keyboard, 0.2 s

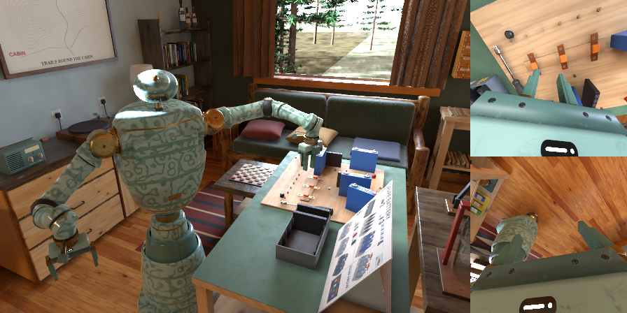R -538 752 787, -5 100 8, -86 0 -51, 110. L 329 651 1309, 0 100 0, 82 0 57, 35. Base. Camera 802, -1 41 91, 100 2 0

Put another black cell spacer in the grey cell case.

L> d6 r5 w52 e6
